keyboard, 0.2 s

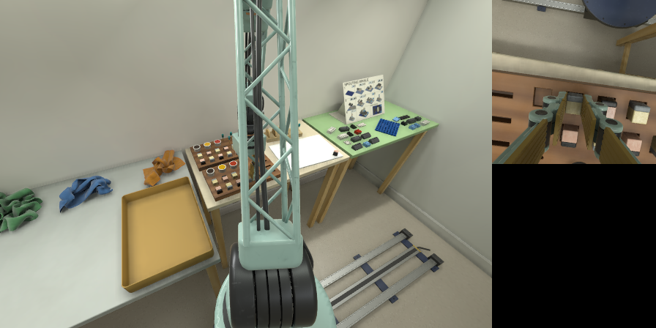R 13 683 668, 0 100 0, -90 0 -44, 25. Base. Camera 738, 0 67 74, 100 0 0

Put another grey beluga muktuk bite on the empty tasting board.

> z8
